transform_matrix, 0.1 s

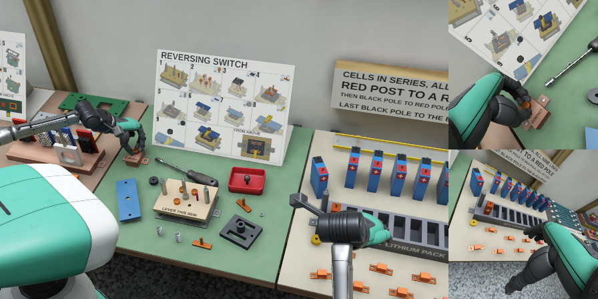R 535 -309 1069, 0 0 -100, 100 0 0, 96, tips 15 -12 123, 21 106 124, 4 106 125, -13 107 122, -28 104 102. L 538 441 889, 0 -6 -100, -100 -3 0, 9, tips 15 -34 124, 24 -58 125, 6 -59 125, -9 -40 61, -21 -40 54. Base. Camera -41 -550 1926, 50 52 -69, 68 -73 -5
right matrix: 0.000 1.000 -0.001 0.535 1.000 0.000 0.000 -0.309 0.000 -0.001 -1.000 1.069; gripper: 0.096; thumb: 0.015 -0.012 0.123; index: 0.021 0.106 0.124; middle: 0.004 0.106 0.125; ring: -0.013 0.107 0.122; little: -0.028 0.104 0.102
left matrix: 0.031 -1.000 0.001 0.538 -0.998 -0.031 -0.062 0.441 0.062 0.001 -0.998 0.889; gripper: 0.009; thumb: 0.015 -0.034 0.124; index: 0.024 -0.058 0.125; middle: 0.006 -0.059 0.125; ring: -0.009 -0.040 0.061; little: -0.021 -0.040 0.054
base: 0.000 0.000 0.000

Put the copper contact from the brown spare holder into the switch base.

right matrix: 0.000 1.000 -0.001 0.535 1.000 0.000 0.000 -0.308 0.000 -0.001 -1.000 1.069
left matrix: 0.032 -0.999 0.000 0.538 -0.997 -0.032 -0.063 0.441 0.063 0.002 -0.998 0.888; gripper: 0.000; thumb: 0.017 -0.047 0.120; index: 0.023 -0.052 0.123; middle: 0.006 -0.053 0.122; ring: -0.010 -0.040 0.058; little: -0.021 -0.040 0.053
